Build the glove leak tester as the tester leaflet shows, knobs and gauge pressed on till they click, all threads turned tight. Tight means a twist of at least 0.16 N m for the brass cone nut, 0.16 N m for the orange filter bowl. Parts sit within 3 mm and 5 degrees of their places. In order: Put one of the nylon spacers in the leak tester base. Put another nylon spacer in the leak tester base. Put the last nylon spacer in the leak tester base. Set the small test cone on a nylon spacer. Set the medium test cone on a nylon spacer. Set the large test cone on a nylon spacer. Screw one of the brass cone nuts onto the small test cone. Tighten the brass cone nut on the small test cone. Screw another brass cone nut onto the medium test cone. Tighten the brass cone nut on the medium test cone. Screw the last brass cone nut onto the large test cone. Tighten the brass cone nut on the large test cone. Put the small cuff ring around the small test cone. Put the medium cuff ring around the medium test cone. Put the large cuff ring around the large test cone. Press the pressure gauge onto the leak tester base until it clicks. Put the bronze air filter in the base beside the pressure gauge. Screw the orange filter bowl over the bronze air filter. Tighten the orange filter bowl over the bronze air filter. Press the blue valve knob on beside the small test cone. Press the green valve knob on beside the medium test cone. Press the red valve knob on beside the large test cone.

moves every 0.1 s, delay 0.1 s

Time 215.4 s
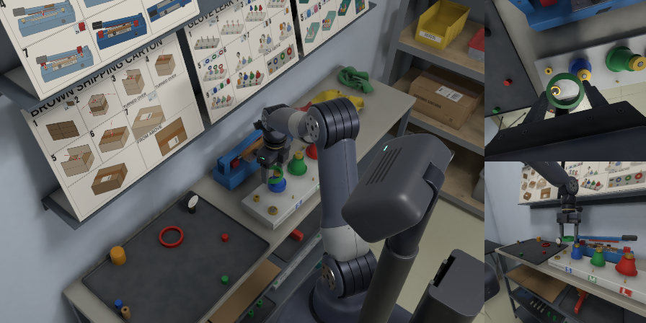C545 R528779515500600500563500578067e552672449

R533498542500503500500
R533502541501503500500
R531505538501503499500
R528506534
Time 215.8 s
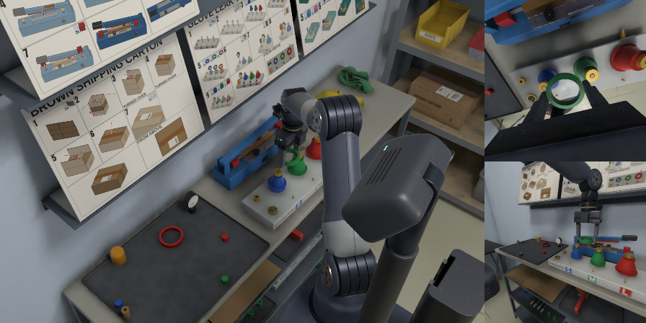C545 R543779534500600500566500575067e556677460

R520505524500501500500
R514503515500502500500
R506501507501501500500
hold
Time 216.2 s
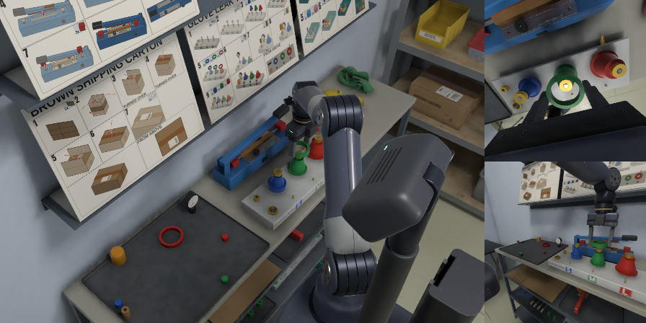C545 R550781543500600499568500573067e560683469

hold
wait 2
R499500499
R499500498
hold
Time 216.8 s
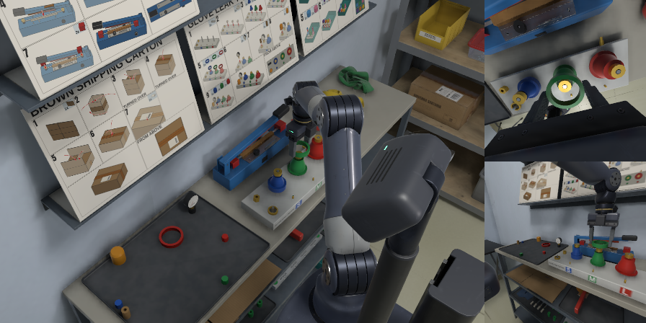C545 R550781543500600500568500574067e560684469

hold
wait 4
R500506499
R500514499
R501523499
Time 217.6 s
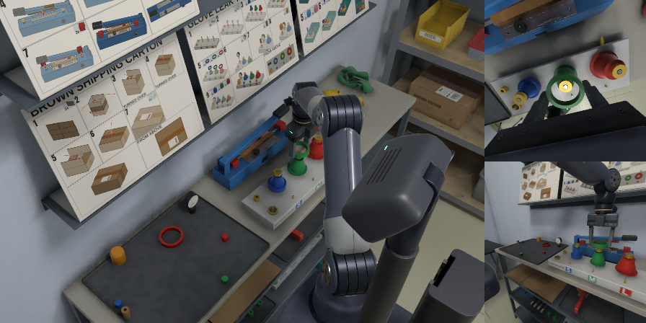C545 R550782543500600500568500574067e560684469

R501528499
R500526499
R500521499
R500516499
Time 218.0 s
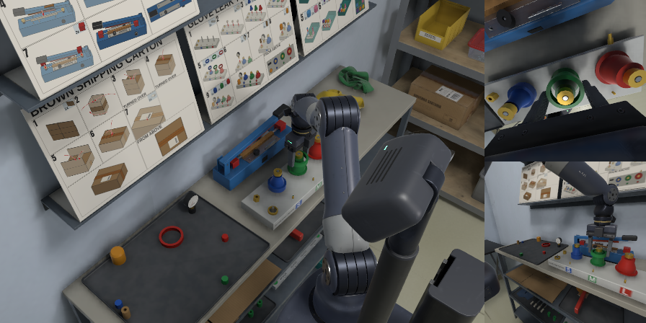C545 R550793543500600500568500574067e559688473

R500513499
R500511499
R500508500
R500504500
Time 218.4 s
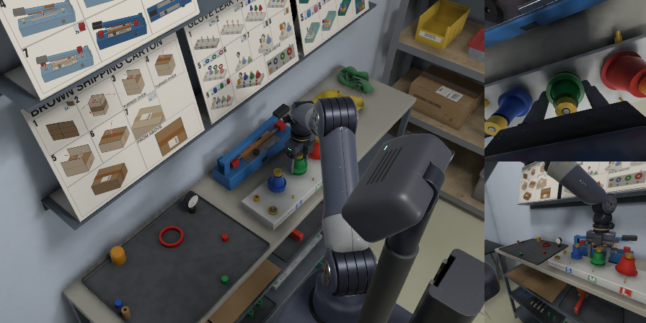C545 R550800543500600500568500574067e559691476

R501501499
hold
hold
R500499499500500500514
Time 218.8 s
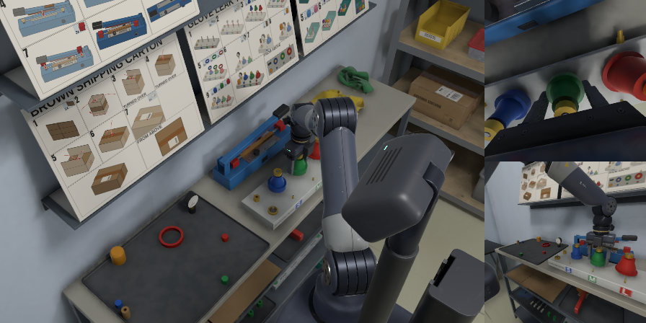C545 R550801543500600500568500574067e559691477

hold
hold
hold
hold
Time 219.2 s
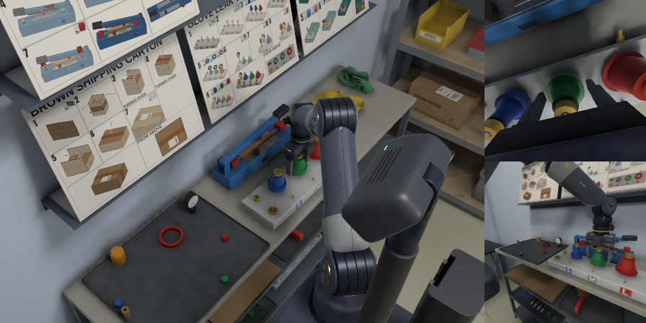C545 R550801543500600500568500574081e559691477

hold
R501493498
R502486494
R507485482
R512487469500499500500
R517486459
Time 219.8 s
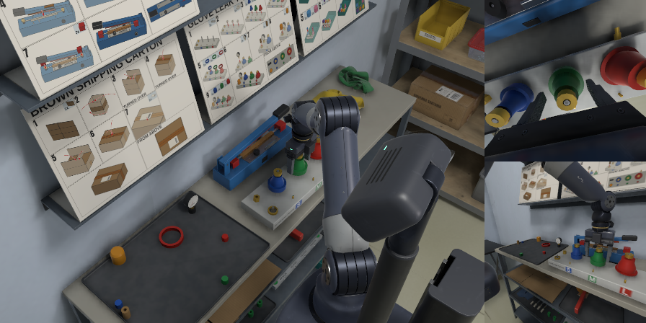C545 R551797540500600500568500574081e560687473

R518485454500499500500
R514487452500499500500
R506489452500498500509
R491492456499498500500
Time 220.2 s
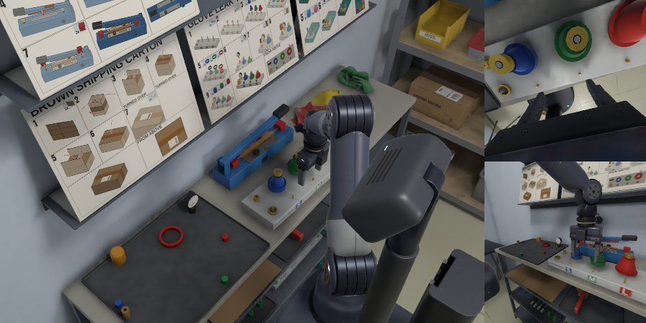C545 R558792523500600500567500575081e564675459

R476496462499498500500
R463502471499498500500
R455505479500498500500
R451506482500498500500
